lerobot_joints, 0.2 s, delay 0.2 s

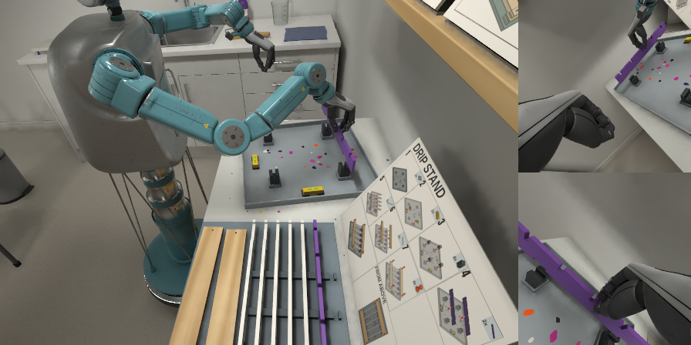R joints 58 18 -34 75 23 -81 31, 645 -201 127, -1 3 -100, 100 -8 -1, 3, tips 15 38 125, 20 55 125, 4 55 127. L joints 82 50 -72 120 58 -77 51, 483 158 212, 0 0 -100, -95 32 0, 0, tips 14 -42 123, 21 -50 125, 4 -49 124. Torso joints 355. Base. Camera 282 -989 675, 9 76 -65, 98 -19 -8
{"right_j1.pos": 57.5, "right_j2.pos": 18.2, "right_j3.pos": -33.6, "right_j4.pos": 75.4, "right_j5.pos": 22.6, "right_j6.pos": -80.9, "right_j7.pos": 30.8, "right_grip.pos": 3, "right_thumb_x.pos": 15.0, "right_thumb_y.pos": 37.6, "right_thumb_z.pos": 125.4, "right_index_x.pos": 20.4, "right_index_y.pos": 55.5, "right_index_z.pos": 124.5, "right_middle_x.pos": 4.4, "right_middle_y.pos": 55.4, "right_middle_z.pos": 126.9, "left_j1.pos": 82.4, "left_j2.pos": 49.5, "left_j3.pos": -72.3, "left_j4.pos": 120.5, "left_j5.pos": 58.3, "left_j6.pos": -77.1, "left_j7.pos": 51.4, "left_grip.pos": 0, "left_thumb_x.pos": 14.5, "left_thumb_y.pos": -42.2, "left_thumb_z.pos": 123.5, "left_index_x.pos": 21.0, "left_index_y.pos": -50.1, "left_index_z.pos": 125.4, "left_middle_x.pos": 4.3, "left_middle_y.pos": -48.6, "left_middle_z.pos": 124.1, "t1.pos": 355.1, "forward.pos": 0.0, "left.pos": 0.0, "turn_left.pos": 0.0}

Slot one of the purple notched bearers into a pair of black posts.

{"right_j1.pos": 55.7, "right_j2.pos": 18.0, "right_j3.pos": -33.9, "right_j4.pos": 74.1, "right_j5.pos": 21.8, "right_j6.pos": -78.0, "right_j7.pos": 30.8, "right_grip.pos": 0, "right_thumb_x.pos": 15.5, "right_thumb_y.pos": 54.8, "right_thumb_z.pos": 119.7, "right_index_x.pos": 20.5, "right_index_y.pos": 46.3, "right_index_z.pos": 120.8, "right_middle_x.pos": 4.7, "right_middle_y.pos": 49.6, "right_middle_z.pos": 124.5, "left_j1.pos": 82.4, "left_j2.pos": 49.6, "left_j3.pos": -72.3, "left_j4.pos": 120.5, "left_j5.pos": 58.2, "left_j6.pos": -77.1, "left_j7.pos": 51.4, "left_grip.pos": 0, "left_thumb_x.pos": 16.4, "left_thumb_y.pos": -53.1, "left_thumb_z.pos": 119.5, "left_index_x.pos": 20.1, "left_index_y.pos": -41.8, "left_index_z.pos": 122.1, "left_middle_x.pos": 4.5, "left_middle_y.pos": -46.1, "left_middle_z.pos": 122.9, "t1.pos": 355.2, "forward.pos": 0.0, "left.pos": 0.0, "turn_left.pos": 0.0}
